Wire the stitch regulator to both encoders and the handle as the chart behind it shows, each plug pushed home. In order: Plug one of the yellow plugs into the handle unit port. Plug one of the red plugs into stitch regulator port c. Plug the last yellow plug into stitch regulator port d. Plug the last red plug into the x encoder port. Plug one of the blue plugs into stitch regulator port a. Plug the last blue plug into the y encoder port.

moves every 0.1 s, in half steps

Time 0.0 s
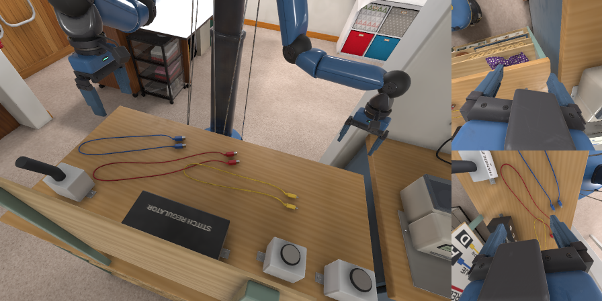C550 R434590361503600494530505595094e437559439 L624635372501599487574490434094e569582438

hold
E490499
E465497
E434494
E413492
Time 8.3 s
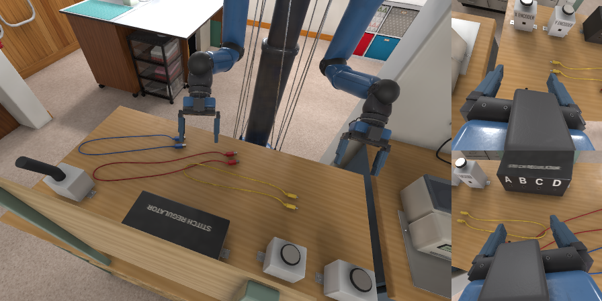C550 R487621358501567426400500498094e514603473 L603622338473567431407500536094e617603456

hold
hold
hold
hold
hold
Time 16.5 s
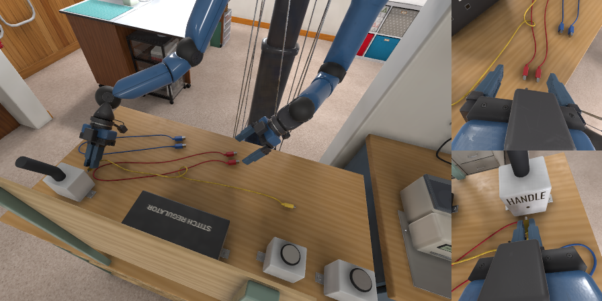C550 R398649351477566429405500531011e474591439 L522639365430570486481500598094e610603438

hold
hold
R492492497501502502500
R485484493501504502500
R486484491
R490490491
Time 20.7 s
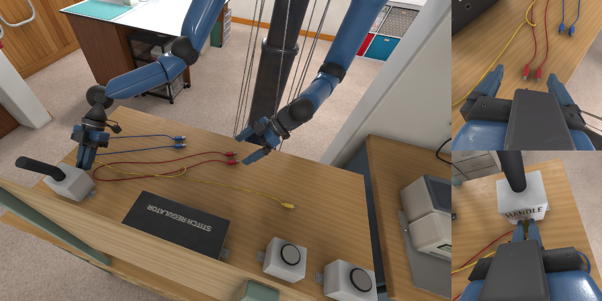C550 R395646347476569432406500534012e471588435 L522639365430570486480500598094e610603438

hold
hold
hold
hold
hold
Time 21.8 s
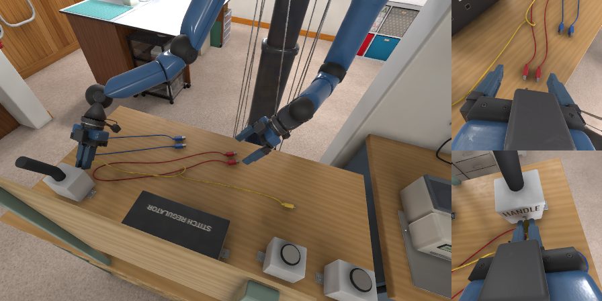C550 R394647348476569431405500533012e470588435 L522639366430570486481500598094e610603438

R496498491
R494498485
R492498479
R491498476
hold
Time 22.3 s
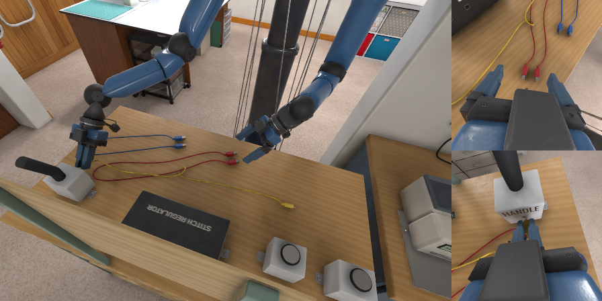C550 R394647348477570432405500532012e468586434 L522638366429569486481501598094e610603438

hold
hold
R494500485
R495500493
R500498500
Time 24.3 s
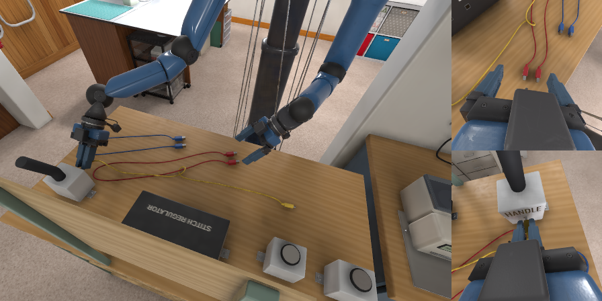C550 R395646347476568431405500533012e471588435 L522639365430570486481500598094e610603438

R496498491
R493498488
R492496484
R491496482
hold
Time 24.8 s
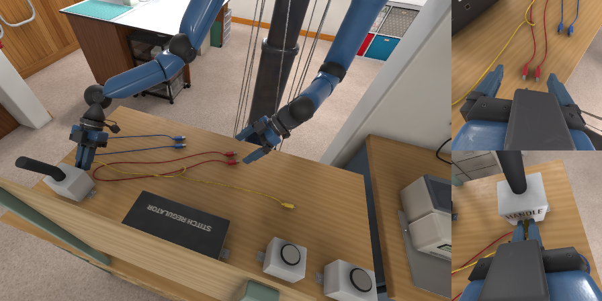C550 R394646346477569432405500532012e469587433 L522638366430569486481501598094e611603438

hold
hold
R493496492
R496496500
R500496506
R502496510
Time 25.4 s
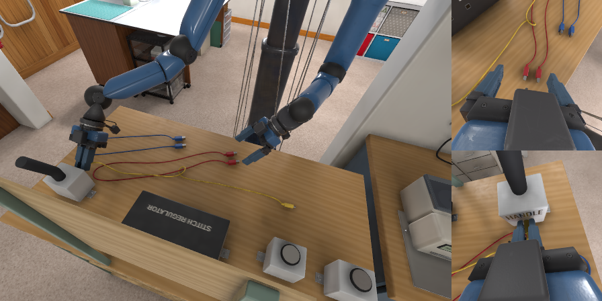C550 R394646346477568431405500532012e470588434 L522639365430570486480500598094e610603438

R502496510
hold
hold
hold
hold
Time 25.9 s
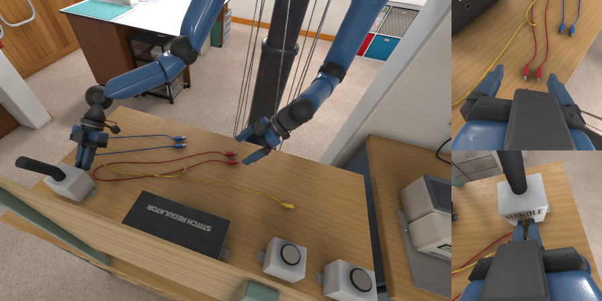C550 R394646346476568431405500532012e470588434 L522639365430570486480500598094e611603438

R502500516496502501500
R502504521494504502500
hold
R496504506
R496504491
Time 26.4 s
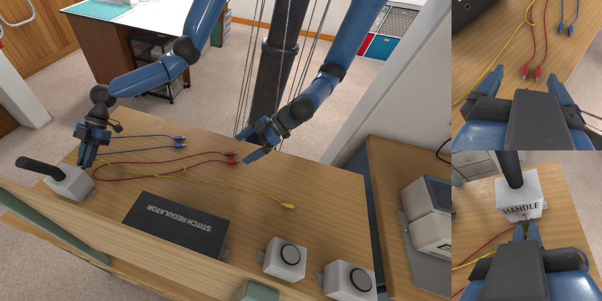C550 R394647349474566429406500534012e472589437 L522639366430569486481501598094e611603438

R496502484500500500500
R497500486
R494498485
R494498485
hold
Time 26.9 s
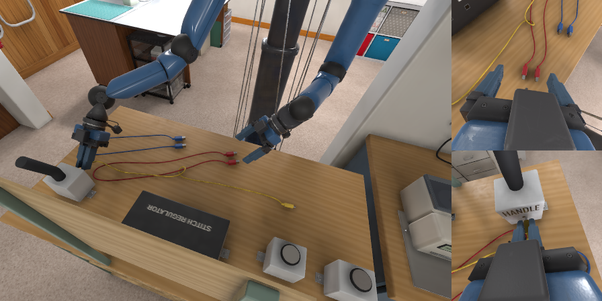C550 R394647348475567430406500534012e470588435 L522638366429569486481501598094e610603438

hold
hold
R497498493
R501498502
R504498509
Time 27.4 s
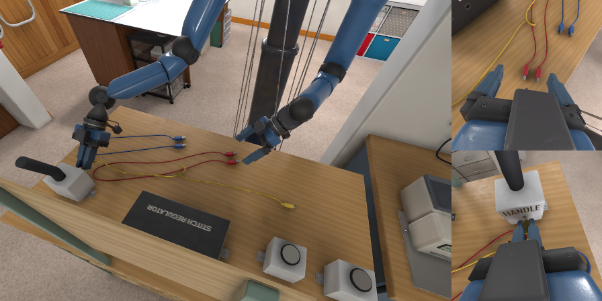C550 R394647348474566429406500534012e471589436 L522639365430570486480500598094e611603438

R508498514
R507496512
R505492507
R503494501
R500498496
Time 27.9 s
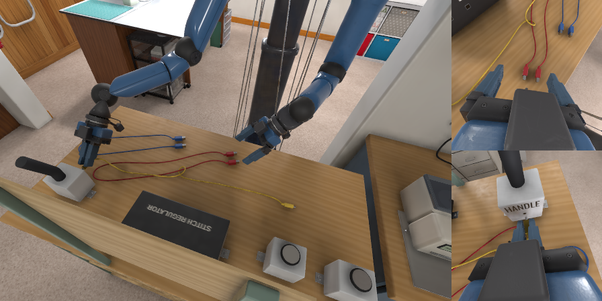C550 R395646350474566429406500534012e473591438 L522639366430570486481501598094e610603438

R496500491
R496500489
R498500488
R496498489
R498498494
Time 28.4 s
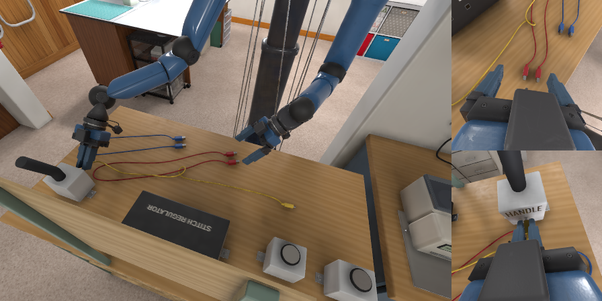C550 R395646347475566429406500534012e471589436 L522639365430570486481500598094e610603438

hold
hold
R493496494
R494496490
R493496488
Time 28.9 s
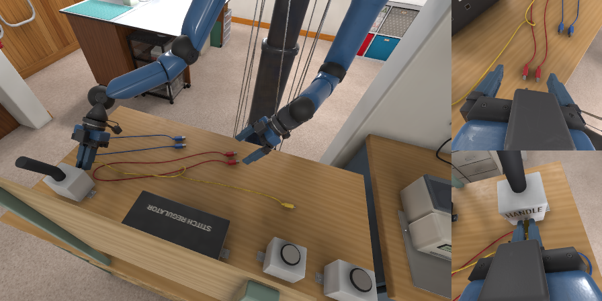C550 R395646346475567430406500534012e471588435 L522639366430569486481501598094e610603438

R491496486
R491496486
hold
hold
R494496490493500503500
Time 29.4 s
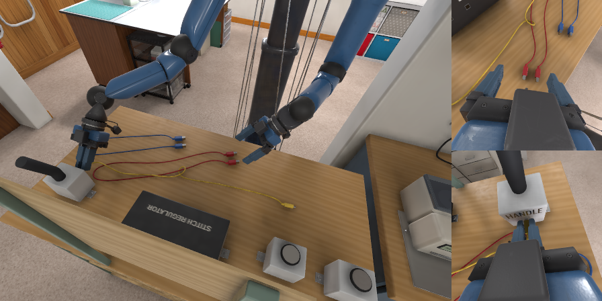C550 R395646346475567430406500533012e470587434 L522639366430569486481501598094e611603438

R496496489491498504500
R496496489497496503500
R496494489503496501500
R495494487504500500500
R495494487502504499500
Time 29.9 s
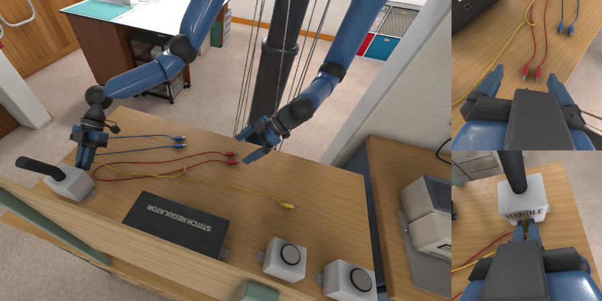C550 R394646346477568431405500532012e469587434 L522638366430569486481501598094e610603438

R494496485496504501500
R496496484493502503500
R497496486493500503500
hold
hold
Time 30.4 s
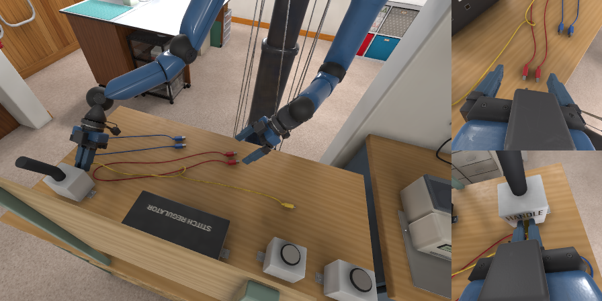C550 R394646345475566429406500533012e470587434 L522639366430570486481501598094e610603438

hold
hold
R497496499 L499500498500500500460
R500496506498500501500 L499500498500500500460
R502496510 L502500499500500500460
R502496512
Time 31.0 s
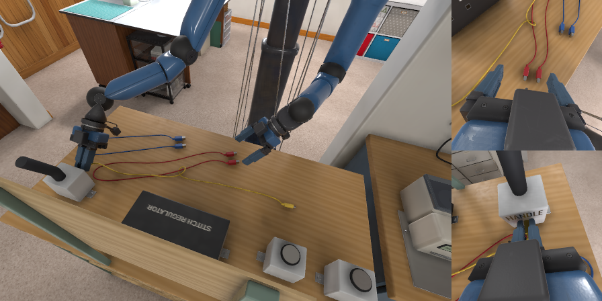C550 R394646345475566429406500533012e470588435 L522639365430570486480500598092e611603438

R502496512 L503498503500500500460
L501498504500500500460
L501498504500500500473
hold
hold
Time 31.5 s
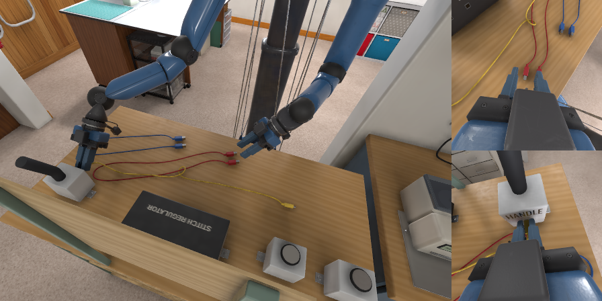C550 R394646346476566429405500533012e471588435 L522639365430570486481500598036e610603438

hold
hold
hold
L502496506
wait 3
R499496503
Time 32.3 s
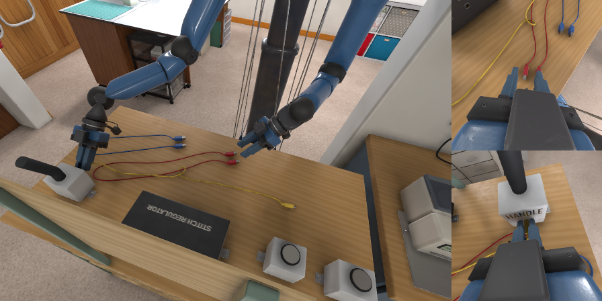C550 R394646346476566429405500533012e471588435 L522639365430570486481500598036e611603438

R497496497
R495496491
R495496487
R494496485
R494496485
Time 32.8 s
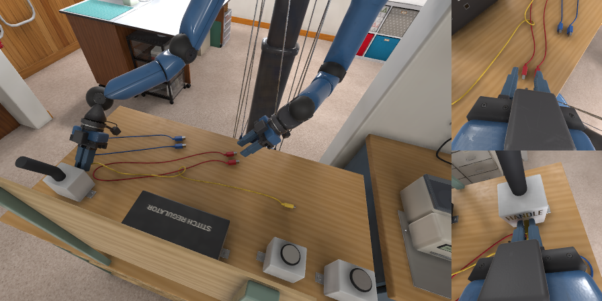C550 R394646345476567429406501533012e469587434 L522638366430570486481500598036e611603439

R495496487
hold
hold
hold
R495496493498500501500
R495496498
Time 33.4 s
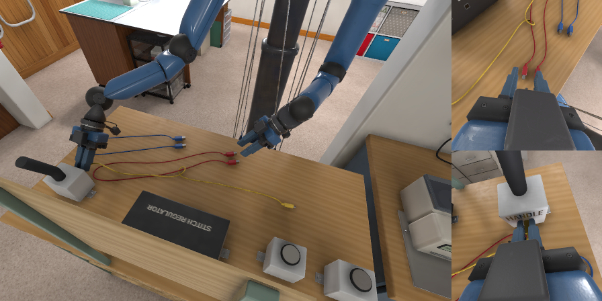C550 R394646345476567430406501533012e469587434 L522638366430570486481500598036e611603438

R497496499498502501500
R498496501
hold
hold
L494530500501502502500
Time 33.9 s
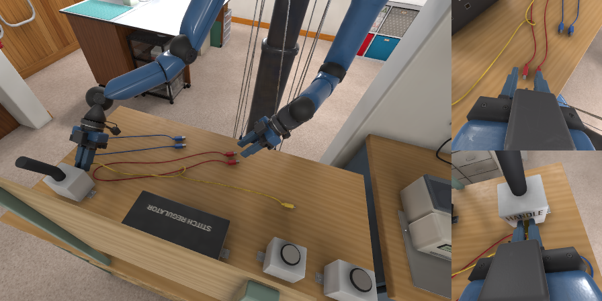C550 R394646345476567430406501533012e470587434 L522639366430570486481500598036e611603438

L487558499
L486560497
L489550498500502500500
L492536501
L494524500
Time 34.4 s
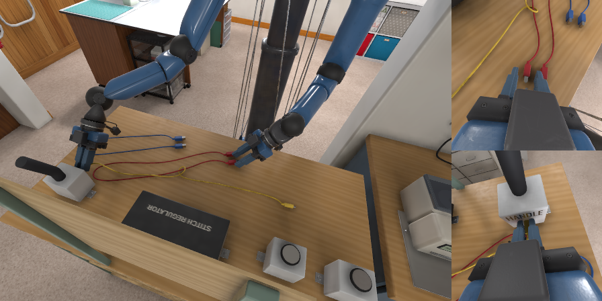C550 R394646345476567430406501533012e470587434 L519653365429569488482499598036e608603436

L496512501
hold
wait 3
L500500500
L499500498
hold
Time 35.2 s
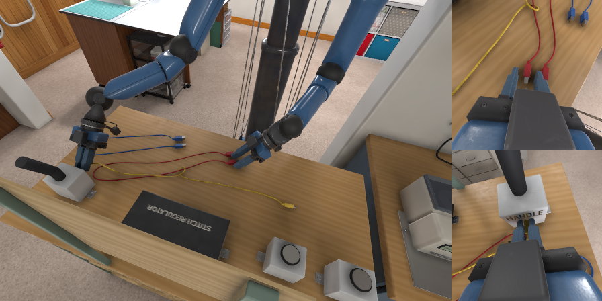C550 R394646345476567430406501533012e470587434 L518654365429569488482500598036e608602435

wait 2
R496496501501500502524 L501500502500500500464
hold
R496496501498502501500
hold
R501502502500500500500
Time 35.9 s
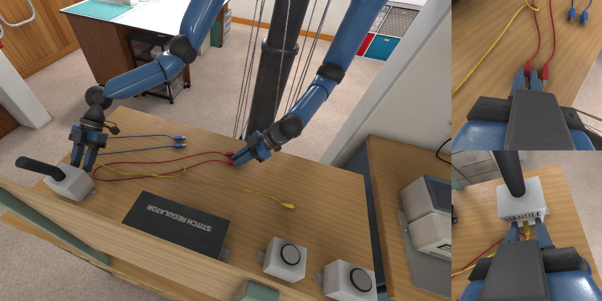C550 R393646345475566429406501534036e469587434 L518654365429569488482500598014e608602435

hold
R505492509 L500484500
R509476522 L500458500
R520458542499500498500 L497444497493510503500
R535438557500498496500 L490452495482528505500
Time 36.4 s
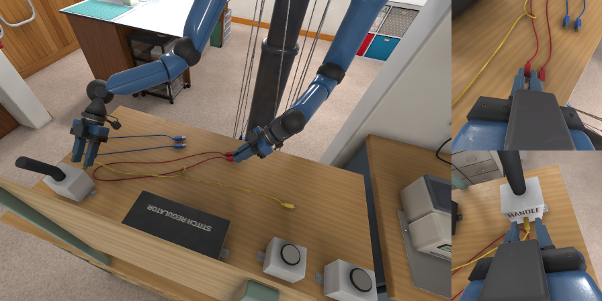C550 R396641350476567429406501533036e474591439 L518647364428569488485502599013e608602435

R562440555503488492500 L482464492475540507500
R593456537505476485500 L479474491474544510500
R619476519505468479500 L481478490474542510500
R630486508506466476500 L483478489472542511500
R631490507505464474500 L483480489471540513500
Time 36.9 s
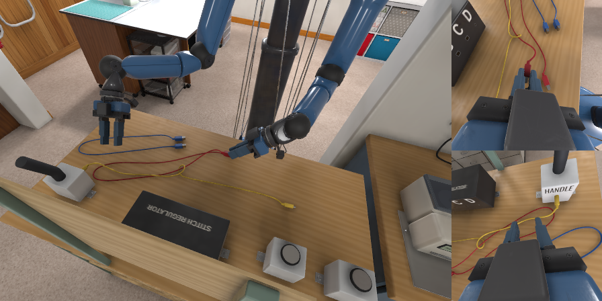C550 R422630360500571430402514514036e486598447 L513640362421561502523527594013e604601428

R631490507505462474500 L484478491470540516500
R634488509505462474500 L482476492470540516500
R635488510503462473500 L482478492470538516500
R632488509503464473500 L484480491468536517500
R630486510503464473500 L484478491467534519500
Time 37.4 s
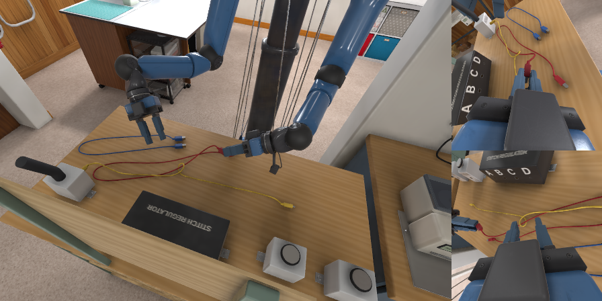C550 R457627362539570439408536483036e493600450 L508634360415551516547556568013e599597418

R631484512503462473500 L484476491467534521500
R632486514501462474500 L484478491468534523500
R618486511501468474500 L485480493472530522500
R593488509500474478500 L489484494477522517500
R560492507499482487500 L494490496485514510500
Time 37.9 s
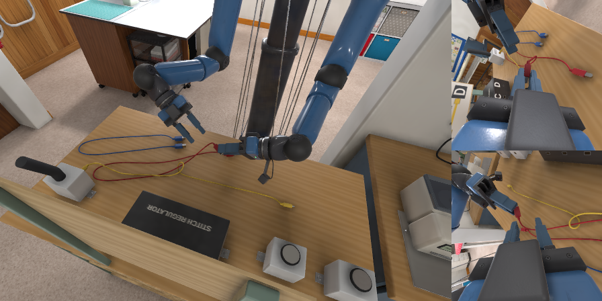C550 R489624365568559457427554458036e499602452 L504628357413540528548580535013e595592409

R527496503500492494500 L497494499493506505500
R507498502 L498498501498502501500
hold
hold
hold
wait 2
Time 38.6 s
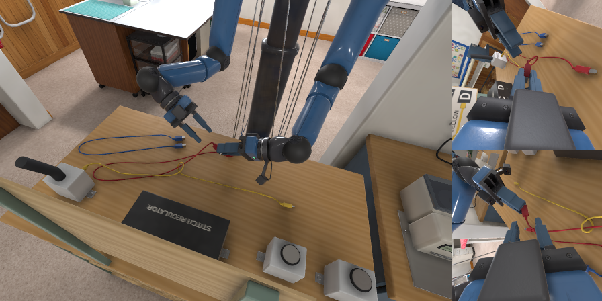C550 R492623366572557459430556456036e499602452 L503628357413540529548582531013e594592408

R520512490499498498500
R536526482499496498500
R538528481499496498500
R533524485
R525518488
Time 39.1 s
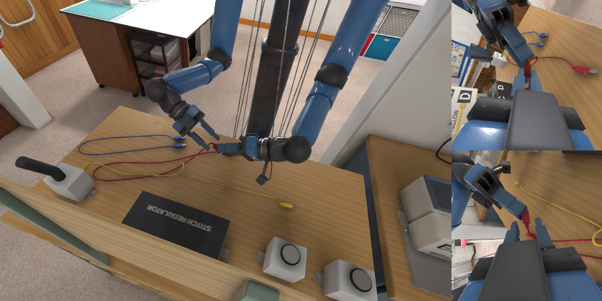C550 R500629362573555461432557454036e501602451 L503628357413540529548582531013e594592408

R516512492
R507506497
hold
hold
R500498500500500500464
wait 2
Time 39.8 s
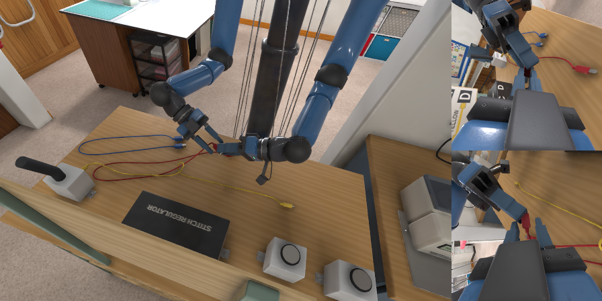C550 R502630361573555460432557454036e502602451 L503628357413540529548582531013e594592408

hold
hold
hold
hold
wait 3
L501500502500500500523
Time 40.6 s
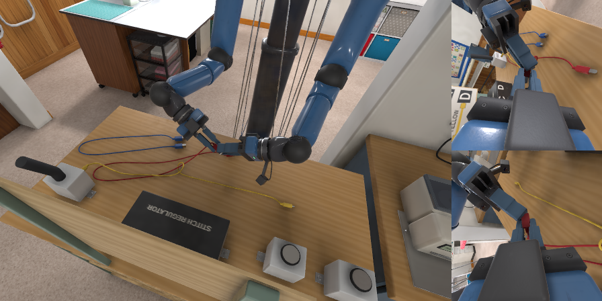C550 R502630361573555460432557454015e502602451 L503628357413540529548582531013e594592408

hold
hold
hold
hold
hold
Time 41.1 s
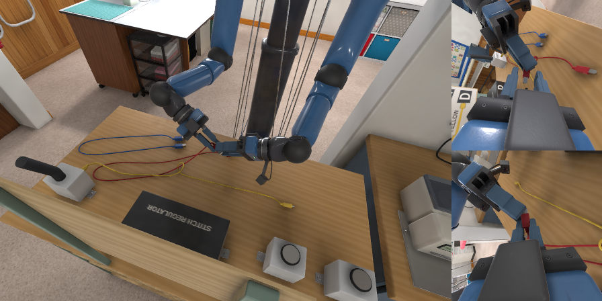C550 R502630361573555460432557454015e502602451 L503628357413540529548582531036e594592408

L515492494
L540480487
L564478478505492496500
L583482470513480489500
R499502496500504504500 L588488468521468483500
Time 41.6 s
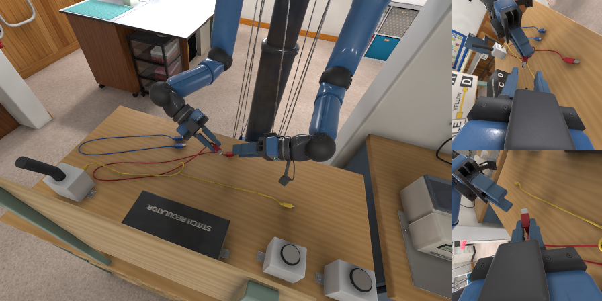C550 R502631360573556460432557454015e502602451 L519624352413543523549577541036e601594411

R494508490500512511500 L581496471526460479500
R488512481499522515500 L575502473528458478500
R483516472500530522500 L573502472530456482500
R480518469499532524500 L573502472528454485500
R480518469499532524500 L575504471527454486500
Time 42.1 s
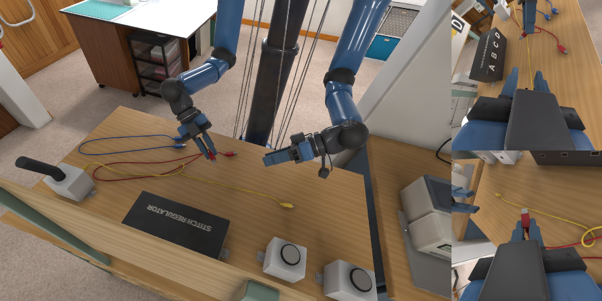C550 R498635354551566445414543472015e505603456 L540624344416555500535553577036e609599420

R480518469499534526500 L575502471525452488500
R480516469497534527500 L575502471524452491500
R478516472497534525500 L575502473523450493500
R478516472496534523500 L575502473524450495500
R478516472494534524500 L575502471522450496500
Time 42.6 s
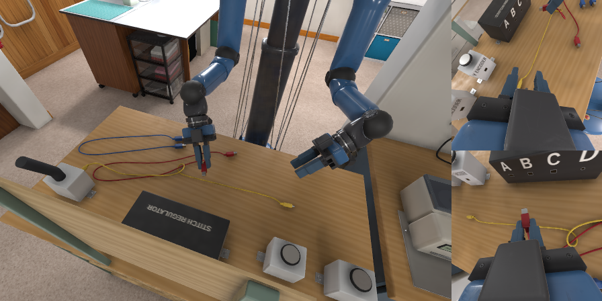C550 R492639346515573433402521501015e509603460 L561625336426563476496531595036e614602428

R477516474495534526500 L575502471521448498500
R476518471495536526500 L577502473520448501500
R474520467494534524500 L577500473519448504500
R475522462495528519500 L577500473516448507500
R474526461496518512500 L577500473514446508500
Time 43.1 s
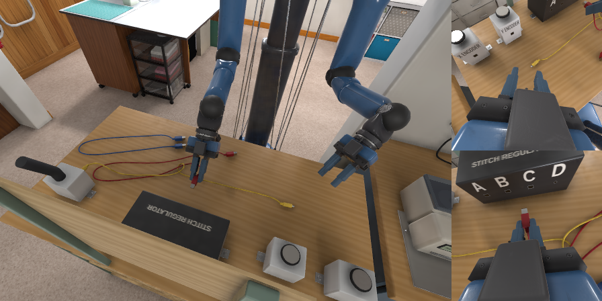C550 R485645336480569430404502529015e509603457 L583625329441567454449514585036e617603433

R474528461498510507500 L577500473512446508500
R475532462 L577500473511446511500
R479528467 L568500476509452512500
R484522474 L555498481506462510500
R491514482 L536498488504476505500
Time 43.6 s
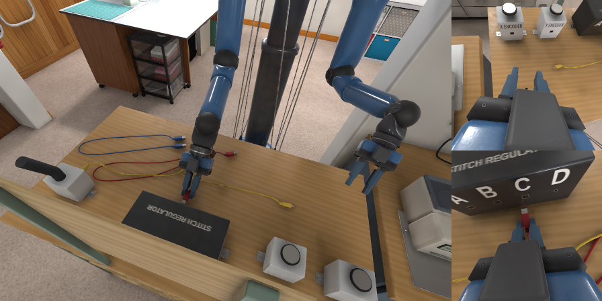C550 R480652327476568431405500532015e507602447 L601625322458567438417500556036e618603436

R497504493 L516500496503490501500
L504500499500498500500
hold
hold
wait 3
R496492500
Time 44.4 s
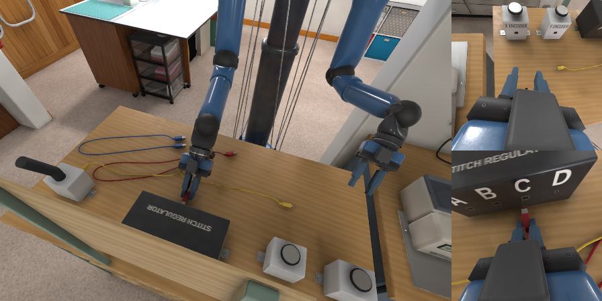C550 R479653327477568431405500532015e507601445 L602625322459567438416500555036e618603436

R490484497502500499500
R489484494
R490488491
R492494490
R494498490
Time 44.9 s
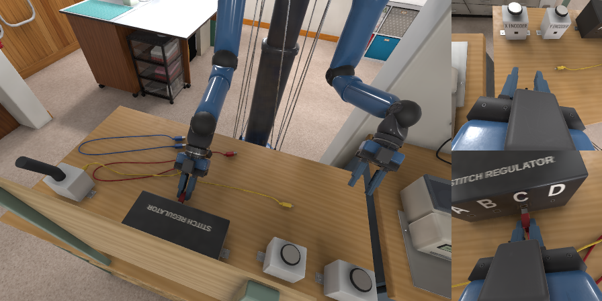C550 R477650325477569431405500532015e506601443 L602625322459567438416500555036e618603436

R496500489
R495498487
R494498485
R495498487
R496498489
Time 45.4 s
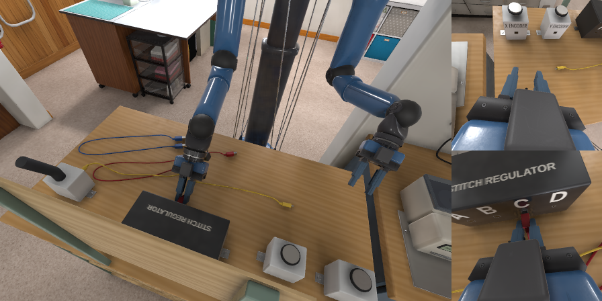C550 R476650322477569431405500532015e505600440 L602625322459567438416500555036e618603436

hold
hold
R496498489
R494498485
R493498481
R492498479 L499500498
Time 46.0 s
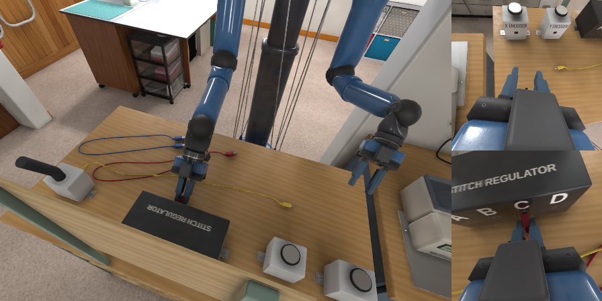C550 R476650321477569432405500532015e505599438 L602625323459567437416500555036e618603436

R492498479
R494498485
hold
hold
hold
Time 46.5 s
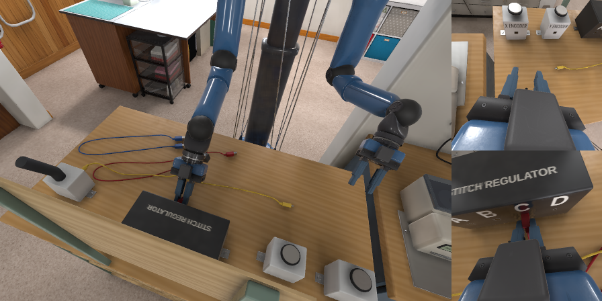C550 R475650320477570432405500532015e505599437 L602624323459567437416500555036e618603437

R496498491
R499498498
R500498500
R501498504
hold
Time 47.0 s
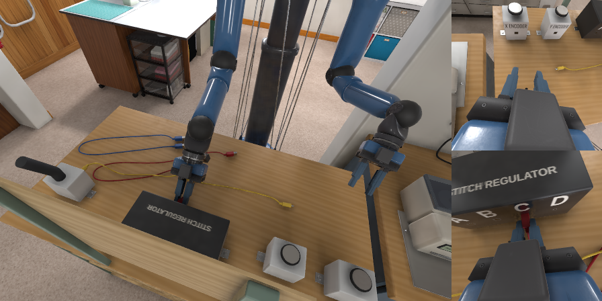C550 R475650320477569431405500532015e505599439 L602625322459567438416500555036e618603436

hold
R501498504500500500521
hold
hold
hold
hold
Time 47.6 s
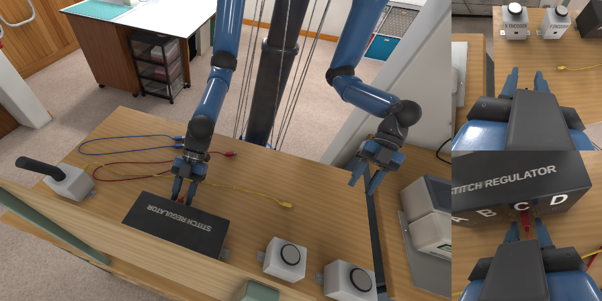C550 R476649321477569431405500532036e505599439 L602625322459567438416500555036e618603436

R500500500
R501498502
R505484513
R511466530500498500500
R527446548503494501500
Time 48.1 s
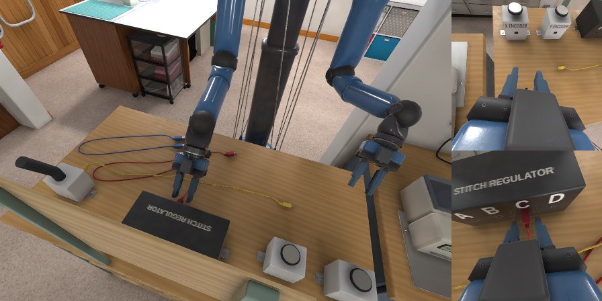C550 R477646324477569431405500531036e506601443 L602625322459567438416500555036e618603436

R545434556506486500500
R566454537513468501500
R583482509518452502500
R589500492518446502500
R589506487515444501500
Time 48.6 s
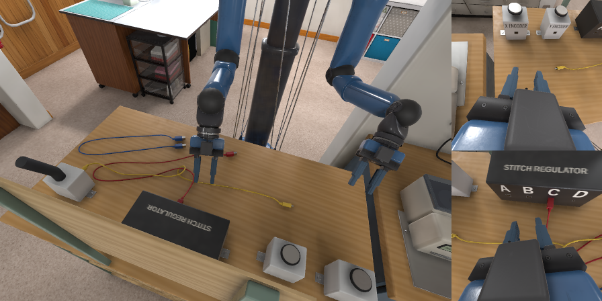C550 R495636331498577436400496500036e508602447 L602625322459567438416500555036e618603437

R591506486515440499500
R590504489512440498500
R589502492507440495500
R589502492504442494500
R588502490502442493500
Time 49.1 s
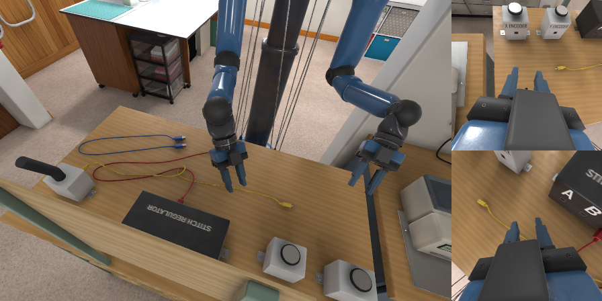C550 R520638328531581451415501447036e508599436 L602625322459567438416500555036e618603436

R588502490499440492500
R587500492496442489500
R585500493493444488500
R585500493491444486500
R583498494490446485500
